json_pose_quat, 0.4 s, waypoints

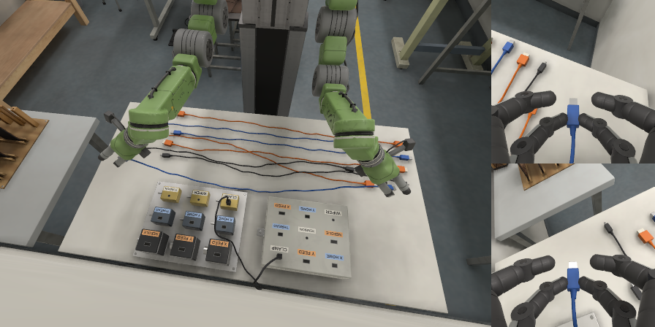R 569 -396 985, -5 -67 -74, -91 33 -24, 36, tips 18 -26 131, 18 26 131, -18 13 146, -18 -13 146. L 561 387 976, 5 68 -73, 94 21 27, 36, tips 18 26 130, 18 -26 131, -18 -13 146, -18 14 146. Base. Camera 864 39 1580, -46 -9 -89, -14 99 -3
{"right": {"position": [0.569, -0.396, 0.985], "rotation": [0.216, 0.502, -0.785, 0.292], "gripper": 0.036, "thumb": [0.018, -0.026, 0.131], "index": [0.018, 0.026, 0.131], "middle": [-0.018, 0.013, 0.146], "ring": [-0.018, -0.013, 0.146]}, "left": {"position": [0.561, 0.387, 0.976], "rotation": [0.192, -0.543, -0.755, -0.313], "gripper": 0.036, "thumb": [0.018, 0.026, 0.130], "index": [0.018, -0.026, 0.131], "middle": [-0.018, -0.013, 0.146], "ring": [-0.018, 0.014, 0.146]}, "base": [0.000, 0.000, 0.000]}

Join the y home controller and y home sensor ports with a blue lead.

{"right": {"position": [0.588, -0.361, 1.047], "rotation": [0.124, 0.420, -0.866, 0.242], "middle": [-0.018, -0.010, 0.135], "ring": [-0.018, 0.010, 0.135]}, "left": {"position": [0.571, 0.361, 1.036], "rotation": [0.108, -0.456, -0.843, -0.263], "thumb": [0.018, 0.026, 0.131], "middle": [-0.018, 0.010, 0.136], "ring": [-0.018, -0.010, 0.134]}}
